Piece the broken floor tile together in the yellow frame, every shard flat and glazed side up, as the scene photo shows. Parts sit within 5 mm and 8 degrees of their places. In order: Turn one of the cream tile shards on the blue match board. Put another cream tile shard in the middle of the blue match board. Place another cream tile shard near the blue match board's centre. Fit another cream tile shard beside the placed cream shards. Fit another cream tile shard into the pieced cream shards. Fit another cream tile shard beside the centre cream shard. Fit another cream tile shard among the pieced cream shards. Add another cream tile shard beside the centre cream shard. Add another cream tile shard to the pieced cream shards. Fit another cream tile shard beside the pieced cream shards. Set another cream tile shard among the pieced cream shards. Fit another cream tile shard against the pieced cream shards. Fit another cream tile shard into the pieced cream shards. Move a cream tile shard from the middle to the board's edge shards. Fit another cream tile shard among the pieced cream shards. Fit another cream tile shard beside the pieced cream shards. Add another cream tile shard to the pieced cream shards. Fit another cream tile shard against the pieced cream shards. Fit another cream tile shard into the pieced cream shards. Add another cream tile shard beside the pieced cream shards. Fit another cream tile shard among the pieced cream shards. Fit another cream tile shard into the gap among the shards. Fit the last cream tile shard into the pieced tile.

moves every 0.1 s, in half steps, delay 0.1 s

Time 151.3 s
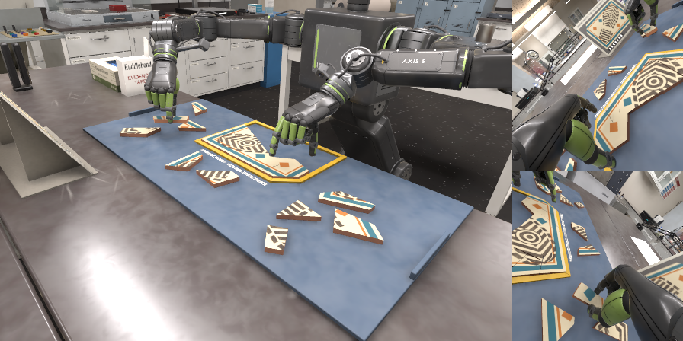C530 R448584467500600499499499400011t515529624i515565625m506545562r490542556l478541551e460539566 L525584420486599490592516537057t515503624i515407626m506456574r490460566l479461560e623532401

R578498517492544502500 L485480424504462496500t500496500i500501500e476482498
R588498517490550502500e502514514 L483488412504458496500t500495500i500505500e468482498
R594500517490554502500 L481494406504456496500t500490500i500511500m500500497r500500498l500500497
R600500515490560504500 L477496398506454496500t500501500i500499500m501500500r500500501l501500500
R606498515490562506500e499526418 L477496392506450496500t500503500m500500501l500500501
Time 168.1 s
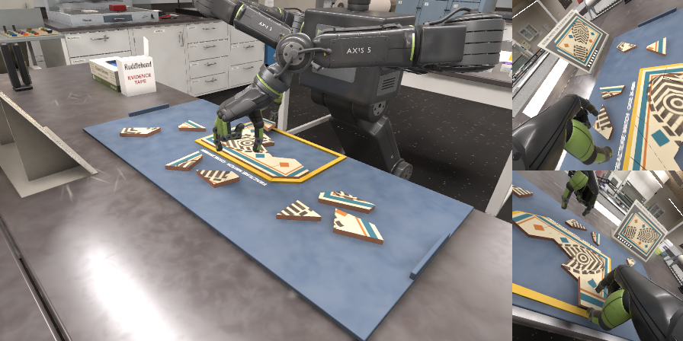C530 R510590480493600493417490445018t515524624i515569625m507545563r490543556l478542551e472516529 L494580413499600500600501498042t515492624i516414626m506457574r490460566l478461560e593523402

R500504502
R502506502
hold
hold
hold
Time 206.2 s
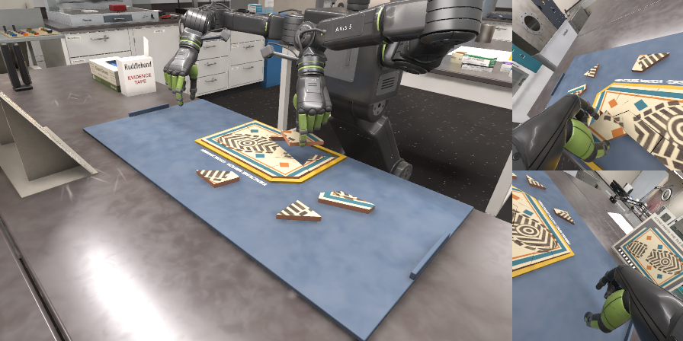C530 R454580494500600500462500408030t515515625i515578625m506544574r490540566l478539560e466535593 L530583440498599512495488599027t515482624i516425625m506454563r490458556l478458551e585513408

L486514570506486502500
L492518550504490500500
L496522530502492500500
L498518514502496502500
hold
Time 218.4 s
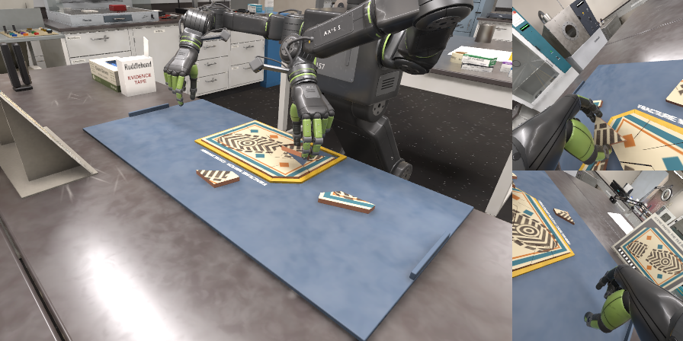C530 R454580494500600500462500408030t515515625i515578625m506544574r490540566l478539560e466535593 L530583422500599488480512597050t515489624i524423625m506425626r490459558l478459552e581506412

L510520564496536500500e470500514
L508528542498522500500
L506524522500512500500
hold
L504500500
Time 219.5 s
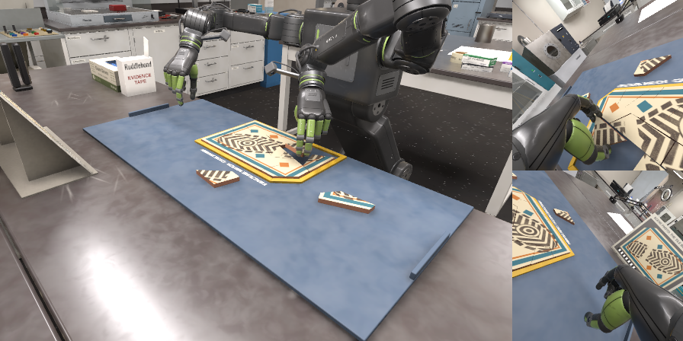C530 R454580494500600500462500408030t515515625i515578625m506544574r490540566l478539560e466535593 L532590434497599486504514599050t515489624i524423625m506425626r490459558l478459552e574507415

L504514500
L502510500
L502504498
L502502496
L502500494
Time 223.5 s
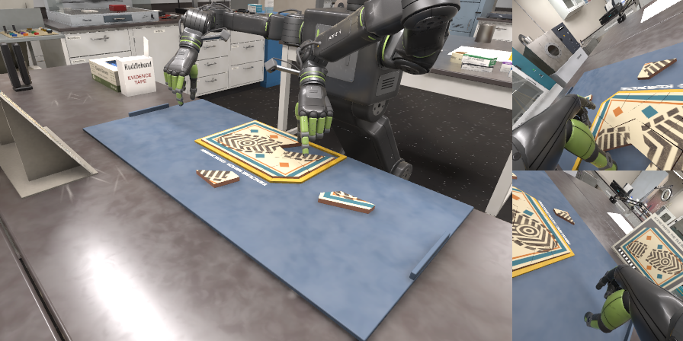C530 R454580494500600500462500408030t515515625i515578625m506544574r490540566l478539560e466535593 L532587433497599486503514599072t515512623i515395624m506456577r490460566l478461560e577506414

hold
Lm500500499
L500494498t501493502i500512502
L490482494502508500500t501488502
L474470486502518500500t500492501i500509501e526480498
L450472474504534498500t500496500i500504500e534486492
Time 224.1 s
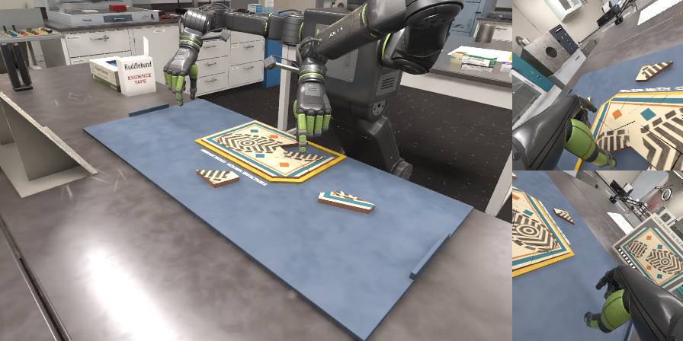C530 R454580494500600500462500408030t515515625i515578625m506544574r490540566l478539560e466535593 L531586432497599487506514599061t515506625i515404625m506457574r490460566l478461560e578506414

L428482464506548496500t500497499e538502484
L414492457508558496500t500498500e534514480
L406496453508564496500t500496501i500505501m500500499r500500499l501500499e526522480
L402498451506566496500t500498500i499500500m500499500r501500500l501500500e516524482
L404500451504566496500i500499500r501500500e500528488
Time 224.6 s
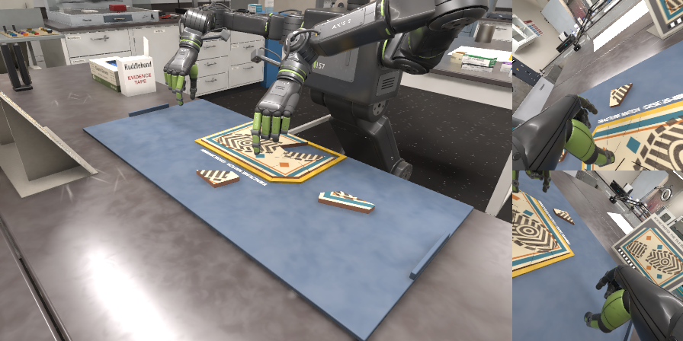C530 R454580494500600500462500408030t515515625i515578625m506544574r490540566l478539560e466535593 L507582421496600495555506583050t515499625i515410626m506457574r490460566l479461559e586506410

L410504455504560496500m500500501r500500501e486530492
L420512461504552496500t499501500i500499500r499500500e474532496
L444524474502538498500e472530498
L466532486502524500500
L488522494500512502500
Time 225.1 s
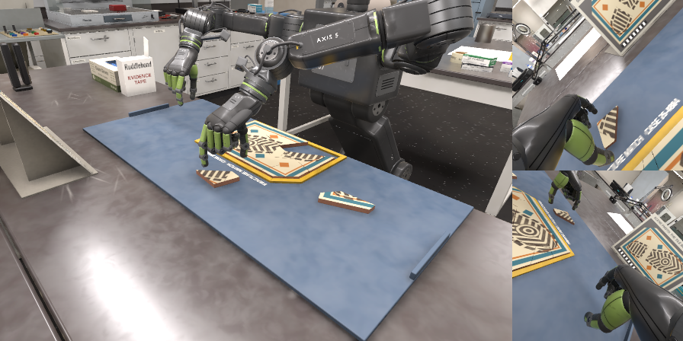C530 R454580494500600500462500408030t515515625i515578625m506544574r490540566l478539560e466535593 L487586411499600499587501549052t515499625i515408625m506456575r490460566l479461560e582513409

hold
hold
L502498502
L500500500
L500510500502500500500
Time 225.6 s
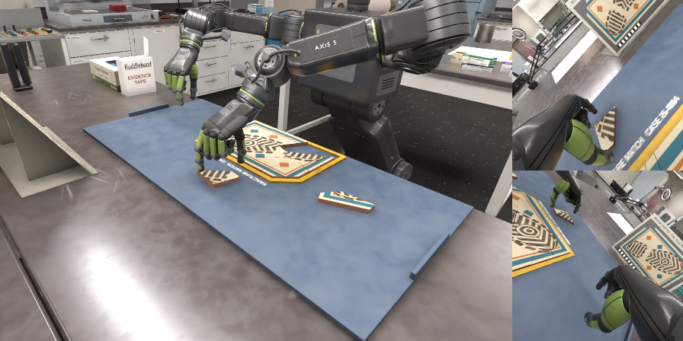C530 R454580494500600500462500408030t515515625i515578625m506544574r490540566l478539560e466535593 L486588410498600499588502547052t515499625i515408625m506456575r490460566l479461560e581516408

L500520500
L502524500
L502522500500498500500
L502516500
L502510500
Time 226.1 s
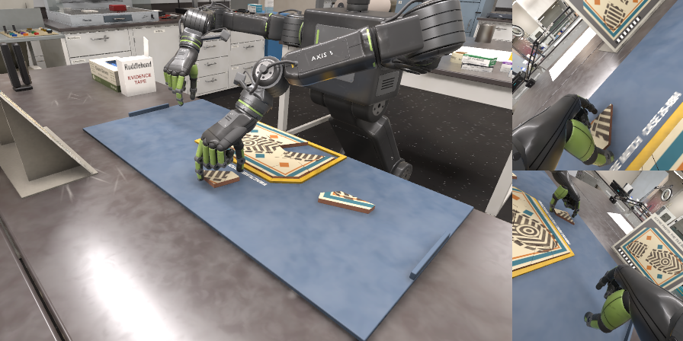C530 R454580494500600500462500408030t515515625i515578625m506544574r490540566l478539560e466535593 L485594410498600500588501547052t515499625i515408625m506456575r490460566l479461560e579519408

hold
hold
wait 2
Lt500494500i500507500
Lt500489500i500511500
Lt500489500i500511500
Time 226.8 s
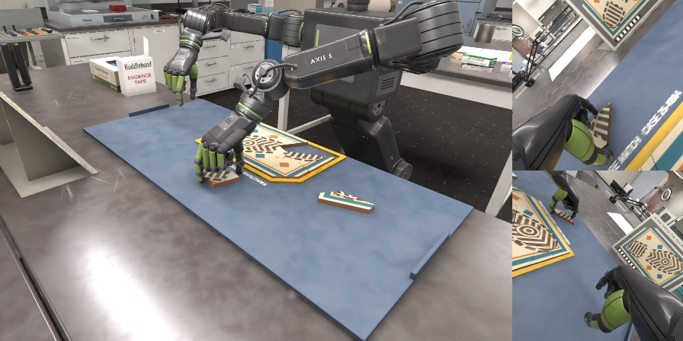C530 R454580494500600500462500408030t515515625i515578625m506544574r490540566l478539560e466535593 L485595410498600500588501547050t515498625i515410626m506456575r490460566l479461560e579520408

Lt500490500i500510500
Lt500501500i500502500
Lt501496500i501505500m500500498r500500498l500499498
Lt501494500i501506500m500500497r500500497l500500497
Li501507500m500500497r500500497l501500497
L502494500t500493499i500507499m500500497r500500497l501500497
L502482500m500500497r500500497
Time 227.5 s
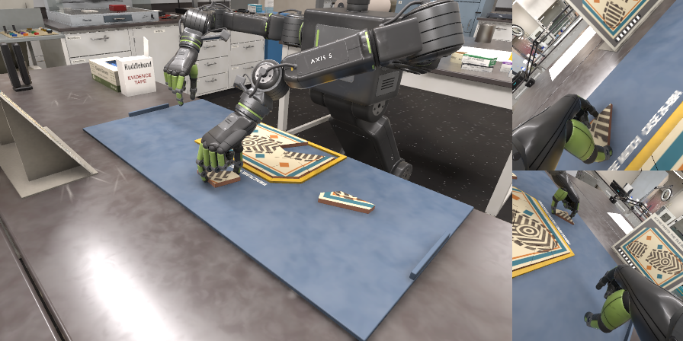C530 R454580494500600500462500408030t515515625i515578625m506544574r490540566l478539560e466535593 L485595410498600500588501547039t515491625i515418626m506456572r490460563l479461557e579520408

L504468502500502500500m500500497r500500497l500500498
L506466504500506500500t500493500m500500497r500499497l500499498
L508470504500510500500
L512476506502520500500i501506500m501500497l500499499e516492496
L518478510502530498500e522494494
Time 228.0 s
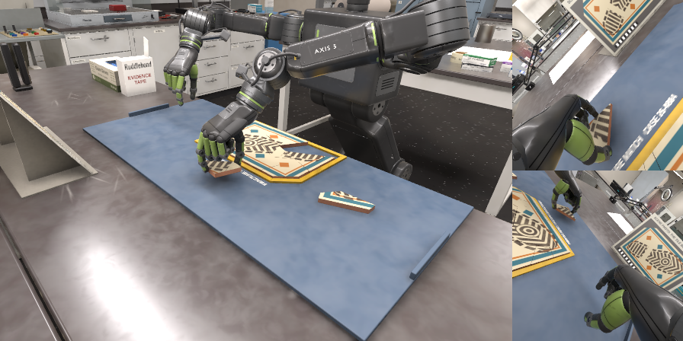C530 R454580494500600500462500408030t515515625i515578625m506544574r490540566l478539560e466535593 L486589411498600500590501544039t515491624i515419625m506456567r490459559l479460553e581517407

L522482516500542498500m500499498r500499499l500499499e528502490
L528484520500552498500
L532488524502562496500
L536492528502572496500
L538492528500580496500
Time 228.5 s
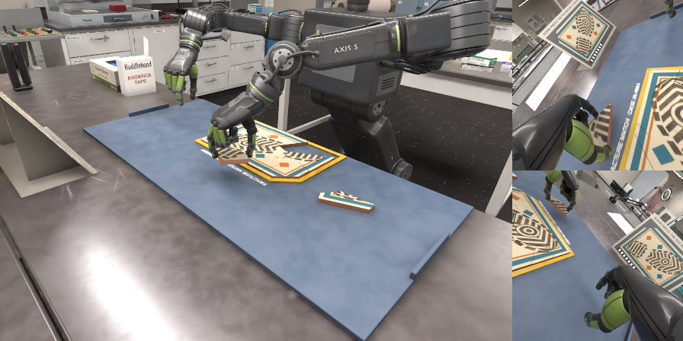C530 R454580494500600500462500408030t515515625i515578625m506544574r490540566l478539560e466535593 L492584415501600501600499502039t515491624i515418625m506455564r490458558l478459552e589519404

L540494530500586496500
L542498534500588496500e490534496
L544498534500588496500e484526500
L546498534498590496500e470520504
L546500534498592496500e464514508
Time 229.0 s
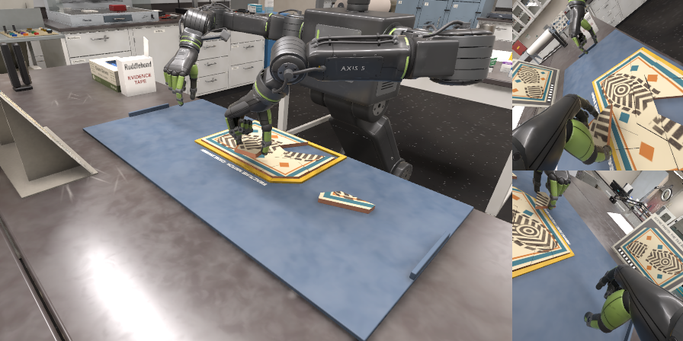C530 R454580494500600500462500408030t515515625i515578625m506544574r490540566l478539560e466535593 L501583422503600498577497437039t515491624i515418625m506455564r490458558l478459552e591529402

L544498534498590496500e462512510
L544498534496590496500e460508512
L546498532496590498500e462502512
L546500532496588498500e466500512
L546500532496588498500e470498512
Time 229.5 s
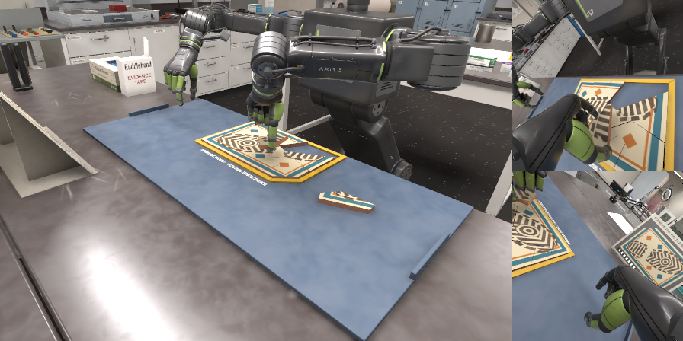C530 R454580494500600500462500408030t515515625i515578625m506544574r490540566l478539560e466535593 L513583431500600493503493400039t515491624i515418625m506455564r490458558l478459552e582531404

L546502530496588498500e472498512
L542502528496582500500e478498510
L540506526496576500500e478498510
L534508520498566498500e482500508
L528508518498554500500e486490508
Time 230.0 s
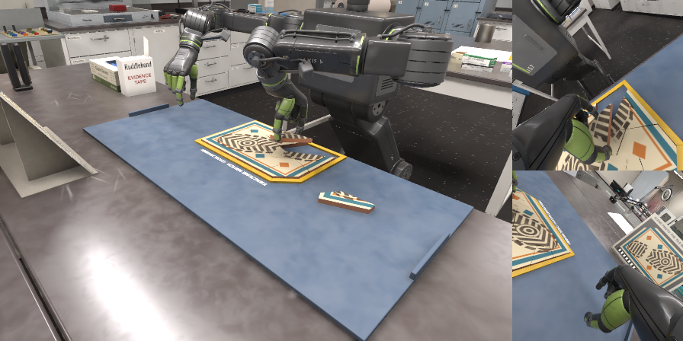C530 R454580494500600500462500408030t515515625i515578625m506544574r490540566l478539560e466535593 L525584441492599493425489435039t515491624i515418625m506455564r490458558l478459552e576531406

L524510514498542500500e492484506
L520512510500534500500e492488506
L514516506500522500500
L508516504500512500500
L506508502500506500500
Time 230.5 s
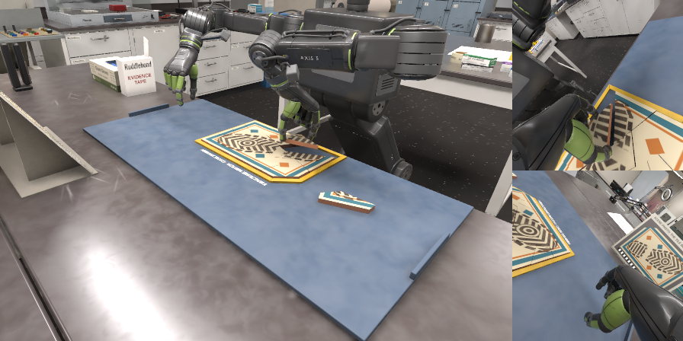C530 R454580494500600500462500408030t515515625i515578625m506544574r490540566l478539560e466535593 L530588445489599496406488468039t515491624i515418625m506455564r490458558l478459552e574528408

L504502500
hold
hold
L506502502500498500500
L508508504502496500500
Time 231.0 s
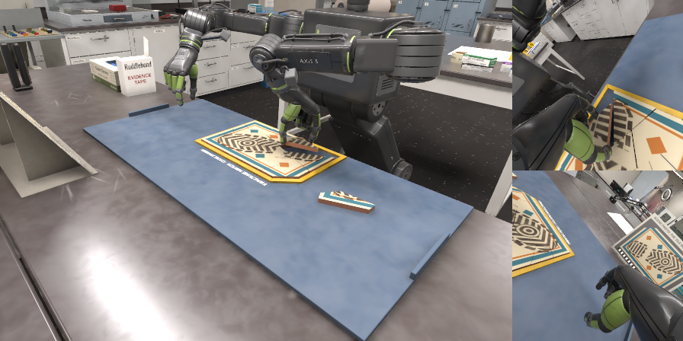C530 R454580494500600500462500408030t515515625i515578625m506544574r490540566l478539560e466535593 L530589445489599496405488471039t515491624i515418625m506455564r490458558l478459552e574529408

L506512504502496500500
L504514502
L502512500
L502508500
L498504500500502500500
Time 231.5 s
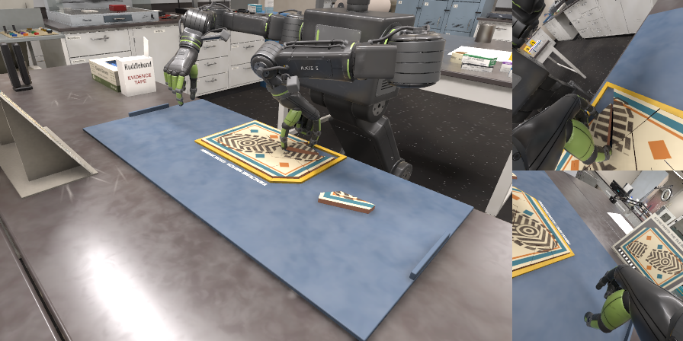C530 R454580494500600500462500408030t515515625i515578625m506544574r490540566l478539560e466535593 L531593445489599497406489469039t515491624i515418625m506455564r490458558l478459552e574531407

L496500500500504500500
hold
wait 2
Lt501497500i500504500
Lt501500500i500500501
Lt500502500i500498500
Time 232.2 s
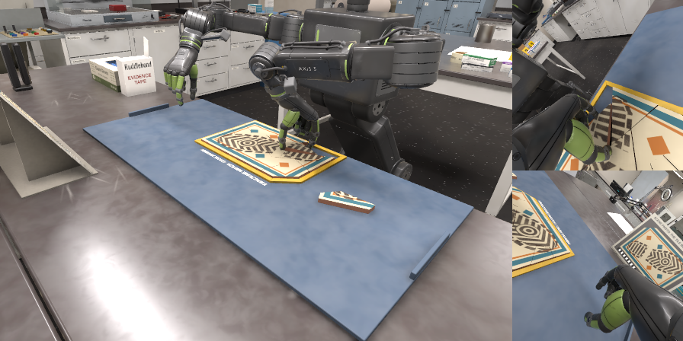C530 R454580494500600500462500408030t515515625i515578625m506544574r490540566l478539560e466535593 L530594446489599497405489470039t515490624i515418625m506455564r490458558l478459552e573532408

Lt500504500i500496500
Lt499504500
Lt500503500i500497500
Lt500501500m500501505r500501504l501502503
Lm500500506l500501503
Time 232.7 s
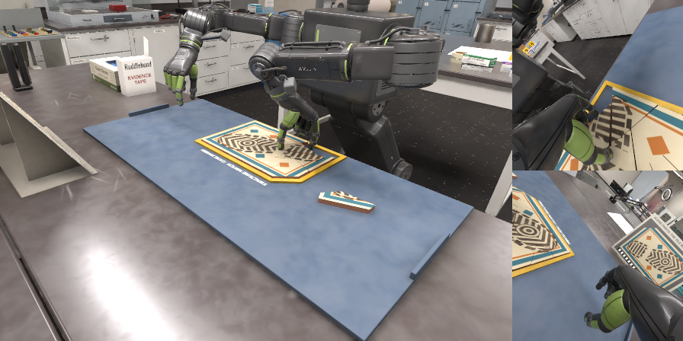C530 R454580494500600500462500408030t515515625i515578625m506544574r490540566l478539560e466535593 L530594445489599497405489470046t515495624i515413626m506455565r490458558l478459552e573532408

L500498498i500499500m500500506
L494498496m500500505r500500502l500500502
L492498496r500500502
Lr500500502l500500502
L500498498r500500502l500500502
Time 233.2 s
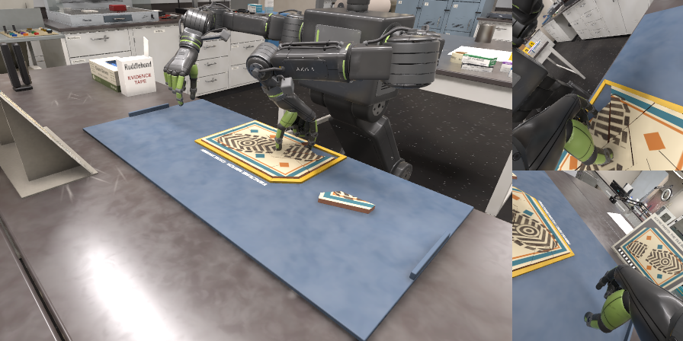C530 R454580494500600500462500408030t515515625i515578625m506544574r490540566l478539560e466535593 L529594445489599497405489470046t515495624i515412626m506456573r490459563l478460557e572532408

Lr500500502
L504494500
L506484502
L506474502l501501501
L504470500m500500501r500500501e502476502
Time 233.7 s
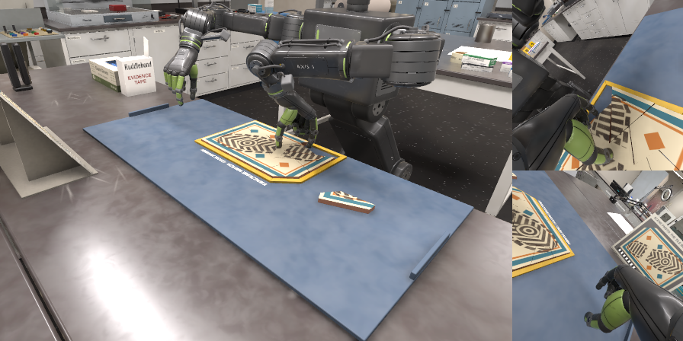C530 R454580494500600500462500408030t515515625i515578625m506544574r490540566l478539560e466535593 L529591445489599497405489470046t515495624i515412626m506456574r490459565l478460558e573531408

L504474500e502468504
hold
hold
L502498500
hold
L504494498500498500500t500495500i500508500
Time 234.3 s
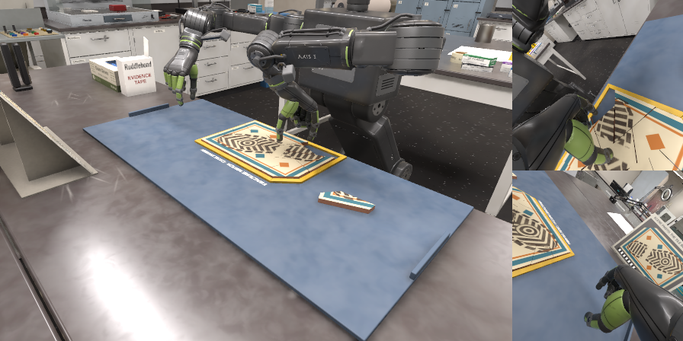C530 R454580494500600500462500408030t515515625i515578625m506544574r490540566l478539560e466535593 L529587445489599497405489470046t515495624i515412626m506456574r490459566l479461559e573527409

L504486496500494500500
L504480494500486500500i500503500
L506480490500478500500t500496500i500502500
L508484486500470500500t500501500i500500499
L510486480500460500500t500497500i500505499m500500499r500500499
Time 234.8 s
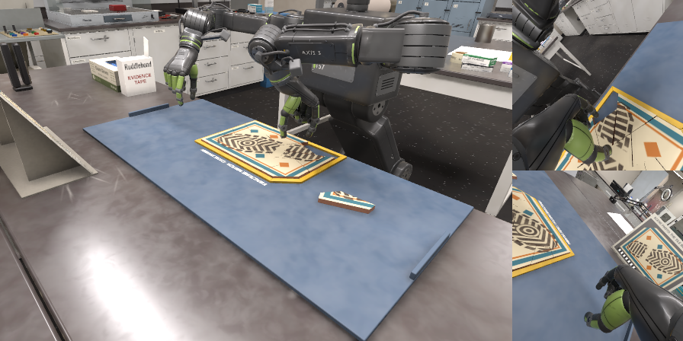C530 R454580494500600500462500408030t515515625i515578625m506544574r490540566l478539560e466535593 L530584443490599495410489458037t515489624i515419626m506456574r490459566l479461559e575526408

L512488476500450500500i500501500m500501500r500501500
L512490472502442500500t500496500i500504500m500500499r500500499e546494484
L514490466502434500500t500499500i500498500m500500501r499500500
L516492462502424500500i500498500
L516496460504416500500r500500501
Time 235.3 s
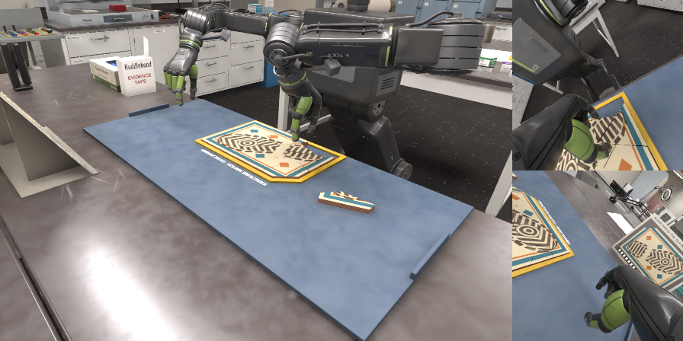C530 R454580494500600500462500408030t515515625i515578625m506544574r490540566l478539560e466535593 L532581436494600492439490421032t515487624i515422625m506456574r490460566l479461559e587525403

L516498458504412500500e582506487
L516498458502412502500m500500499e584500493
L516496458502412502500e588504497
L518498456504412502500e586512501
L518500456504412502500e588512507
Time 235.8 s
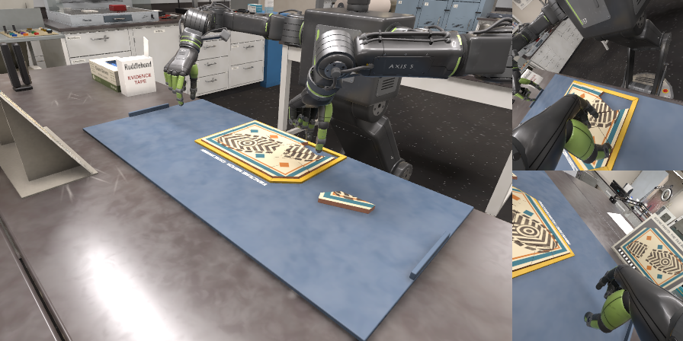C530 R454580494500600500462500408030t515515625i515578625m506544574r490540566l478539560e466535593 L537581423502600494527494404034t515487624i515420625m506456574r490460566l479461559e610527400

L516500456502410502500e586508513
L516498458500410502500
L516496458500412504500
L516498456500410504500
L516498456500410504500
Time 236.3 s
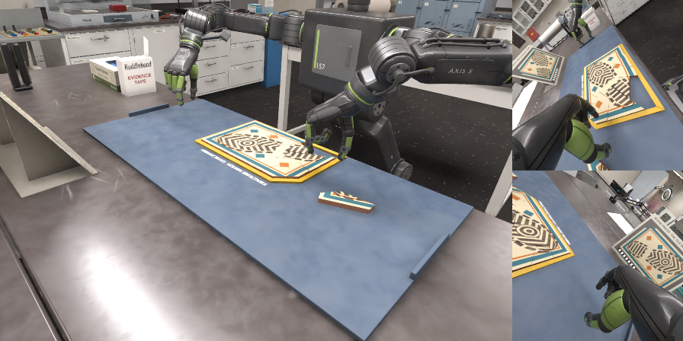C530 R454580494500600500462500408030t515515625i515578625m506544574r490540566l478539560e466535593 L541581410503600498590497457034t515487624i515420625m506456574r490460566l479461559e633530404

L516498458500408504500
L516500458500410504500
L516500458498412504500
L514502462498418504500
L512506466498428502500e492494496
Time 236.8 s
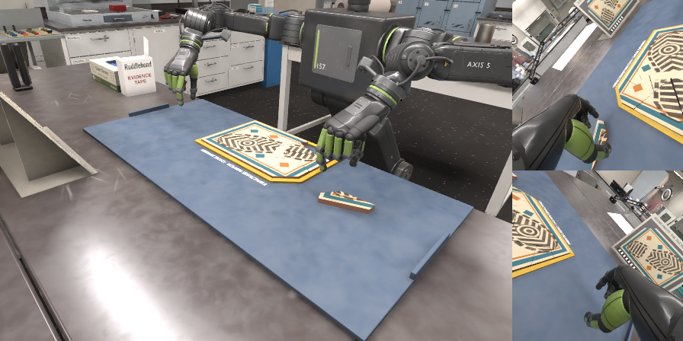C530 R454580494500600500462500408030t515515625i515578625m506544574r490540566l478539560e466535593 L546581398500600500592500539034t515487624i515420625m506456574r490460566l479461559e644534408

L512508470498436502500e482488494
L510508476496446502500e478490492
L508510482496456500500e482490492
L506514486498464500500e480490492
L506516488498474500500e484500492
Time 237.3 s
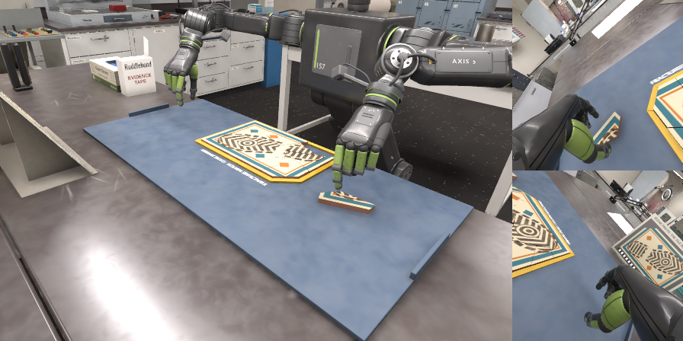C530 R454580494500600500462500408030t515515625i515578625m506544574r490540566l478539560e466535593 L548585391499600498560502580034t515487624i515420625m506456574r490460566l479461559e641532407

L504518494500484500500e488504494
L504516496500492500500e494498498
Le496498500
hold
L502498504500500500500
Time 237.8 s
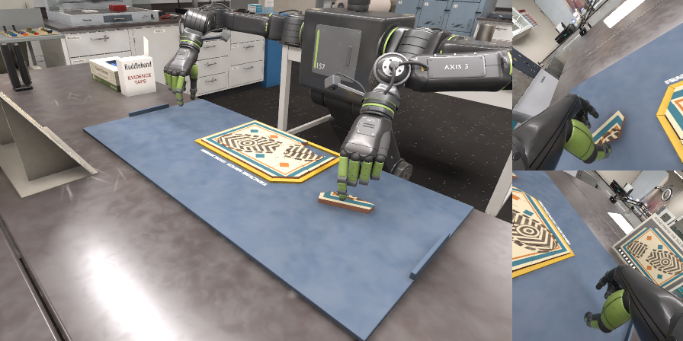C530 R454580494500600500462500408030t515515625i515578625m506544574r490540566l478539560e466535593 L549588389499600498551503586034t515487624i515420625m506456574r490460566l479461559e639532406

hold
hold
hold
L500498502
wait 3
L500508502
L500518502
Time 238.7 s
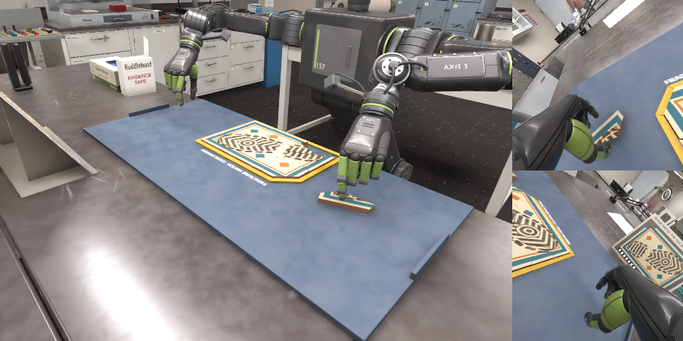C530 R454580494500600500462500408030t515515625i515578625m506544574r490540566l478539560e466535593 L549588389499600498551503586034t515487624i515420625m506456574r490460566l479461559e638532405

L500522500502500500500
L502520500
L502516502
L500510502
hold
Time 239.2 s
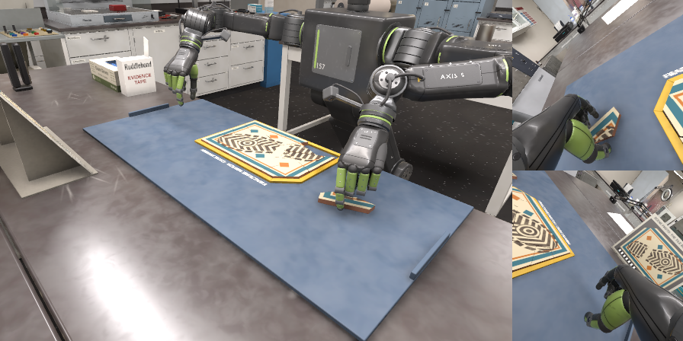C530 R454580494500600500462500408030t515515625i515578625m506544574r490540566l478539560e466535593 L549594389499600499551502586034t515487624i515420625m506456574r490460566l479461559e638533405

hold
hold
Lt500488500i500512500
hold
L502498502t500489500i500512500
Lt500499500i500501500
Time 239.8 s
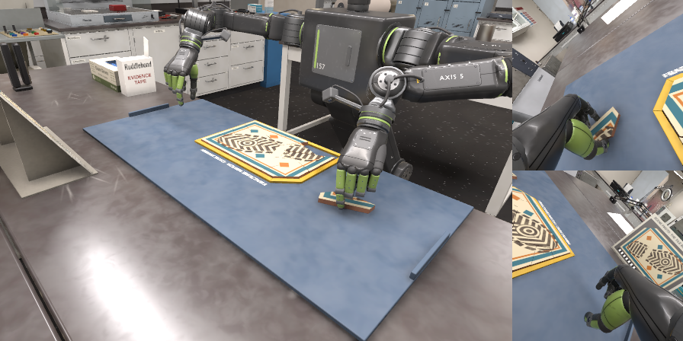C530 R454580494500600500462500408030t515515625i515578625m506544574r490540566l478539560e466535593 L548595389499600499551502586021t515479625i515428626m506456574r490460566l479461559e637533405

Lt500497499i501505499m500500499r500500499
Lt501492498i502510498m500500497r500500497l500500498
Lt501490497i502512497l501500497
Lt501490498m500500497r500500497
Lt501488498i501512498m500500497r500500497l501499497
Lt501487498m500500497r500500497
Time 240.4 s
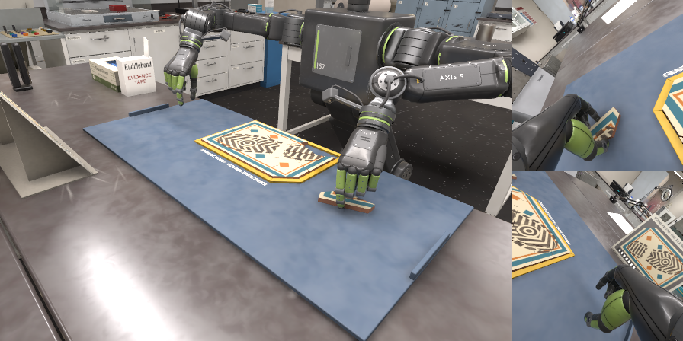C530 R454580494500600500462500408030t515515625i515578625m506544574r490540566l478539560e466535593 L549595389499600499551502586020t515479624i516430625m506456571r490460563l479461557e637533405

L502488502m500500497r500500497l500500498
L502474502i501512497m500500497r500500497l500500498
L500466502500502500500
L500468506500506500500m500500497r500499498l500499498
L502474510500516500500
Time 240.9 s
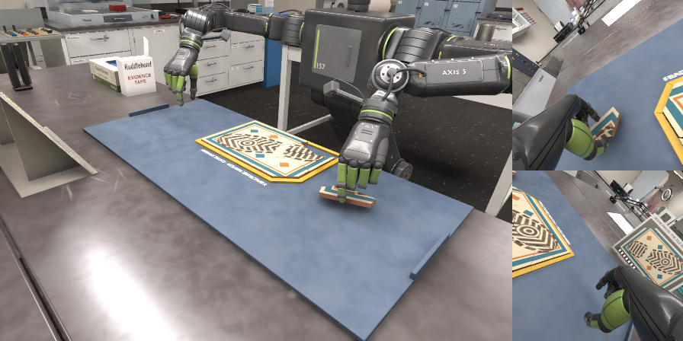C530 R454580494500600500462500408030t515515625i515578625m506544574r490540566l478539560e466535593 L549590389499600499551502586020t515478624i515430626m506456566r490460559l479460553e638533405

L500478516500526500500
L500482520500536498500m500499499r499499499l500499499
L500484526500548498500
L498486534502560500500
L498488540502570498500r500499499
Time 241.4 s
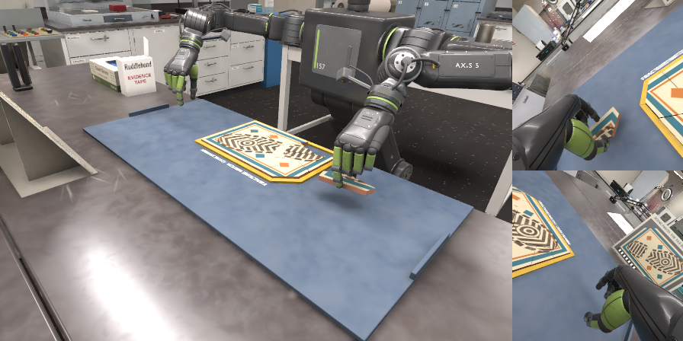C530 R454580494500600500462500408030t515515625i515578625m506544574r490540566l478539560e466535593 L548585394500600499574501567021t515478624i515430626m506456563r490459557l478459551e643534408

L498492544502582498500
L498494548502590498500
L498496550500594498500
L498496552500596498500e472486488
L498498554502596498500e458480482
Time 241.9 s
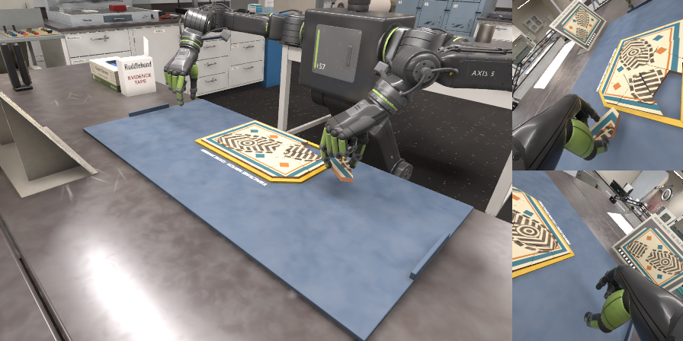C530 R454580494500600500462500408030t515515625i515578625m506544574r490540566l478539560e466535593 L547583406501600499600499496021t515478624i515430626m506455563r490458556l478458551e646535409

L498498554500596498500e444480478
L498498552500596498500e438476478
L498498552500596498500
L498498552498594498500
L498498552498596498500
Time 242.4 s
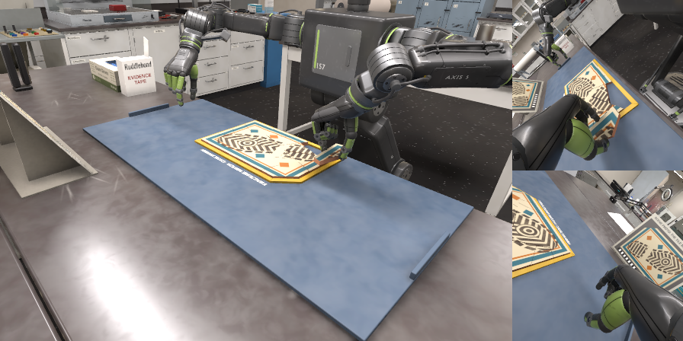C530 R454580494500600500462500408030t515515625i515578625m506544574r490540566l478539560e466535593 L546583419501600498559498419021t515478624i515430626m506455563r490458556l478458551e631530403

L498498550498596498500e410484487
L500498550498594498500e410484493
L500500548498588498500e416490497
L500504544500584500500e416490503
L500506538500576500500
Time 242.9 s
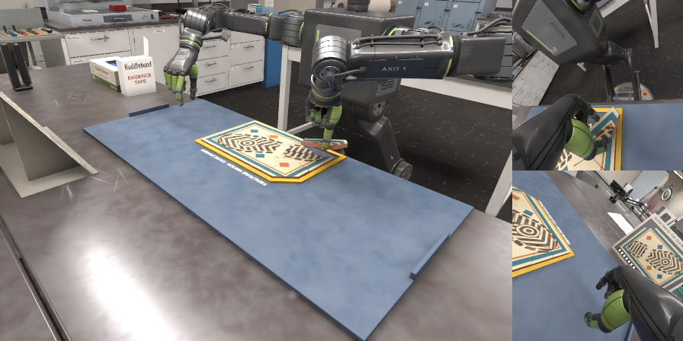C530 R454580494500600500462500408030t515515625i515578625m506544574r490540566l478539560e466535593 L545584432499600496481496402021t515478624i515430626m506455563r490458556l478458551e608526400

L500508532498562500500
L500510528498550500500
L500512522500542500500
L502514516500530500500e472498506
L502516510500518500500
